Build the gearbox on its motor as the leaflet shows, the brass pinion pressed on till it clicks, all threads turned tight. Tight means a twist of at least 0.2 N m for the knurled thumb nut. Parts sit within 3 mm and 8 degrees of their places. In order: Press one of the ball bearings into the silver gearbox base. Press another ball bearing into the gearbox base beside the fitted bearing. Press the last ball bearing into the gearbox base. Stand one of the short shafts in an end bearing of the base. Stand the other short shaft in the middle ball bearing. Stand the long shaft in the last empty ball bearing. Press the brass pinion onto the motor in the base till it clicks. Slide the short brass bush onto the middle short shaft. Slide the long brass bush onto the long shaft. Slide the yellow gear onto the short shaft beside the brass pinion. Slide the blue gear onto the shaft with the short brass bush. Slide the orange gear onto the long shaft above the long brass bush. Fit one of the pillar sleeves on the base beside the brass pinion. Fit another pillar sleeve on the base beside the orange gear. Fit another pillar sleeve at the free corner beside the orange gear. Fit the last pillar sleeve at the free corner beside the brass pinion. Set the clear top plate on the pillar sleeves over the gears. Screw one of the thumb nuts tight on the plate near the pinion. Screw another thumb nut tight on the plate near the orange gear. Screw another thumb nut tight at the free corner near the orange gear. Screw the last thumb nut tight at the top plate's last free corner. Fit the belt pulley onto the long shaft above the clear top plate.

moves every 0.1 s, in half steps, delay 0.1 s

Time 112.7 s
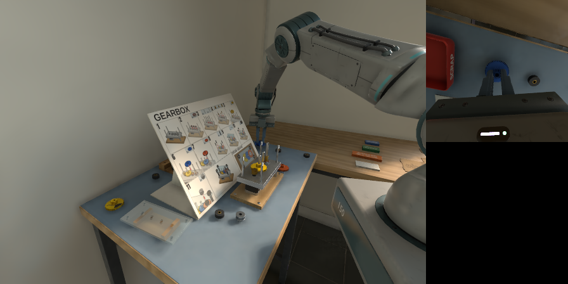C522 R552585468500600500597500475014e553484392

R484420428500510500500
R483426415498510499500
R483432408498510499500
R481436407498510499500
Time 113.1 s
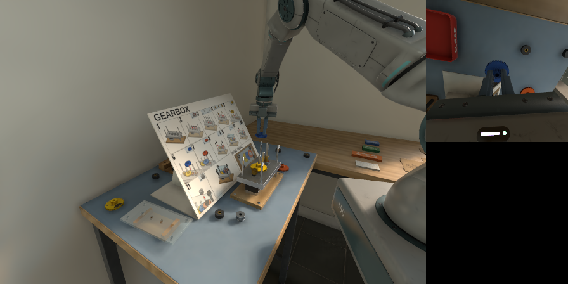C522 R549570453500600501595500468014e550466380

R481438404498510499500
R481440404498510499500
R481440404498510499500
R481440404498510499500e503438410
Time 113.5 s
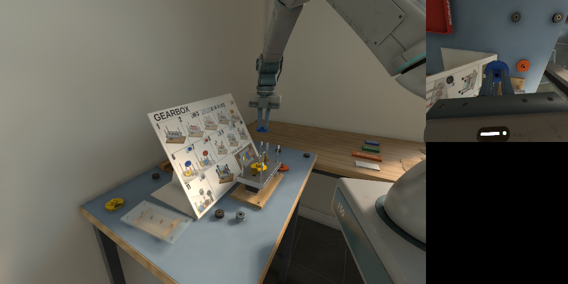C522 R545557434500600501592500462014e548450363

R481440404499512502500
R479442403499512502500
R480446402498510499500
R478458401498510499500
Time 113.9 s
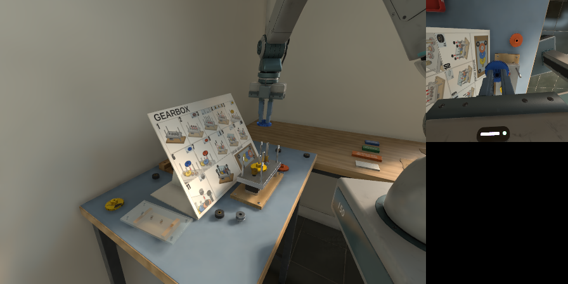C522 R541545414499600501589501454014e551437344

R479488403498510499500
R483524408498510499500
R486562434498510499500
R490582460500510500500
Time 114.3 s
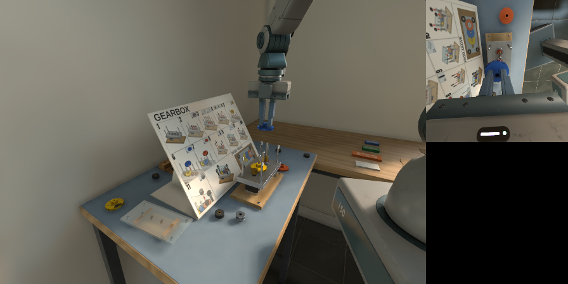C522 R538545395500600500586500448014e558430330

R495572485
R500550496500504500500
R501526498
R500512500
